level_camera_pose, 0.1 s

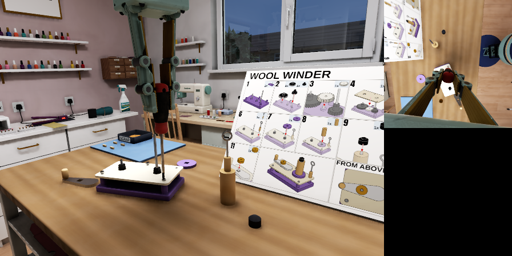R -68 50 497, 0 100 0, -73 0 -68, 31. Base. Camera 270, -1 22 98, 100 4 0
R483512374500600500427500432031 B500500500

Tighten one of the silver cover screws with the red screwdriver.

R483512375500600500455500411000
